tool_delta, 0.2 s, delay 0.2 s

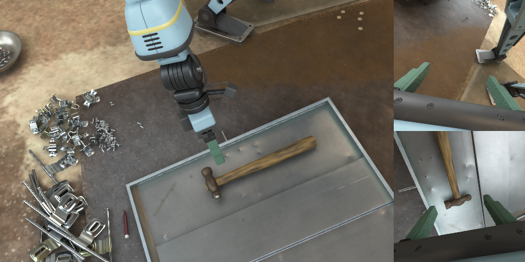R -54 928 646, 24 93 -26, 25 -32 -91, 90. L 347 862 1189, -68 64 -35, -60 -23 76, 110. Camera 1103, -8 80 60, 100 10 0

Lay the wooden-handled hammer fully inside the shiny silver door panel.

R501505471500500500500
